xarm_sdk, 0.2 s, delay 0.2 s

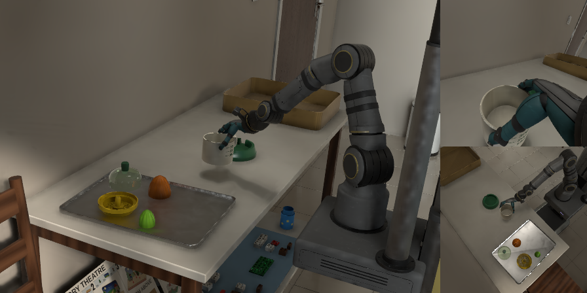R 543 -162 117, 54 33 -78, 51 -86 -1, 81, tips 16 -10 103, 18 97 98, 2 95 100. Base. Camera -130 1354 782, 38 -85 -38, -90 -43 6
arm.set_servo_cartesian([542.5, -162.1, 117.4, -179.4, -39.2, 30.2])
arm.set_gripper_position(850)
arm.move_thumb(15.6, -9.9, 102.8)
arm.move_index(18.3, 97.5, 98.4)
arm.move_middle(2.4, 95.0, 100.5)
base.move(0.0, 0.0, 0.0)

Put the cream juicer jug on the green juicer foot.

arm.set_servo_cartesian([553.6, -289.0, 126.1, -179.8, -39.6, 39.5])
arm.set_gripper_position(828)
arm.move_thumb(15.9, 10.6, 106.2)
arm.move_index(17.8, 85.8, 102.5)
arm.move_middle(3.3, 84.1, 102.2)
